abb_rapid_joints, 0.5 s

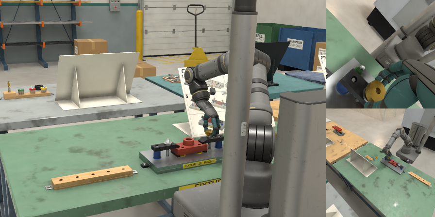R joints 38 40 41 83 -22 104 -173, 413 -86 91, 0 1 -100, -100 1 0, 38, tips 13 14 105, 20 64 105, 5 65 106. Torso joints 524. Base. Camera -764 694 578, 86 -43 -28, -44 -90 2
MoveAbsJ [38.1,39.8,41.2,82.9,-22.0,104.2,-172.8], vmax, fine, tool0;
g_MoveTo 37.7;
Set_thumb [12.9,14.1,104.5];
Set_index [20.3,64.2,105.1];
Set_middle [5.2,64.6,105.5];
Set_torso [524.1];
Set_base [0.0,0.0,0.0];

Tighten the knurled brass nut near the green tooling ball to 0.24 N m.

MoveAbsJ [38.8,40.1,40.2,82.0,-18.7,103.9,-168.1], vmax, fine, tool0;
g_MoveTo 16.4;
Set_thumb [12.0,16.7,104.6];
Set_index [19.4,61.3,105.2];
Set_middle [5.2,60.4,105.6];
Set_base [0.0,0.2,0.0];
